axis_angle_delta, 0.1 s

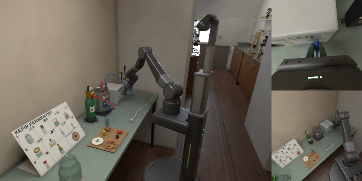R 699 -174 872, 47 21 -86, 27 -96 -9, 16. Base. Camera -428 1209 1593, 54 -76 -36, -82 -58 1

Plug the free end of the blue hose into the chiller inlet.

position: 0.0 0.0 0.0; rotation: 0.43 0.89 0.15 0.1; gripper: 3.2
base: 0.0 0.0 0.0
